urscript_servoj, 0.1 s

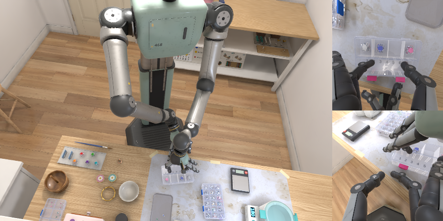R joints 71 6 -144 97 15 -64 -150, 470 47 52, 70 32 -64, 36 -93 -7, 12, tips 0 -15 145, 23 100 132, 0 14 147, -23 103 129. L joints 21 -4 -35 74 -17 -81 134, 554 -27 48, 22 -3 -97, -13 -99 0, 61, tips 0 41 145, 23 -102 130, 0 -38 146, -23 -102 130. Torso joints 841. Base. Camera 910 -250 1159, -54 19 -82, 23 97 7
servoj([1.2317, 0.1009, -2.5170, 1.6946, 0.2571, -1.1121, -2.6094]) # right
rq_move(231) # right
set_thumb([0.000, -0.015, 0.145]) # right
set_index([0.023, 0.100, 0.132]) # right
set_middle([0.000, 0.014, 0.147]) # right
set_ring([-0.023, 0.103, 0.129]) # right
servoj([0.3605, -0.0663, -0.6022, 1.2854, -0.2894, -1.4113, 2.3305]) # left
rq_move(132) # left
set_thumb([0.000, 0.041, 0.145]) # left
set_index([0.023, -0.102, 0.130]) # left
set_middle([0.000, -0.038, 0.146]) # left
set_ring([-0.023, -0.102, 0.130]) # left
set_torso([0.841])
set_base([0.000, 0.000, 0.0000])

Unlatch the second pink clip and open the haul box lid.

servoj([1.2261, 0.0955, -2.5195, 1.6910, 0.2598, -1.1154, -2.6086]) # right
rq_move(230) # right
set_thumb([0.000, -0.016, 0.145]) # right
set_index([0.023, 0.103, 0.128]) # right
set_middle([0.000, 0.014, 0.146]) # right
set_ring([-0.023, 0.102, 0.129]) # right
servoj([0.3679, -0.0563, -0.5981, 1.2643, -0.3734, -1.3965, 2.4160]) # left
rq_move(110) # left
set_thumb([0.000, 0.049, 0.145]) # left
set_index([0.023, -0.103, 0.129]) # left
set_middle([0.000, -0.044, 0.148]) # left
set_ring([-0.023, -0.103, 0.129]) # left
set_torso([0.839])
set_base([0.000, 0.000, 0.0005])
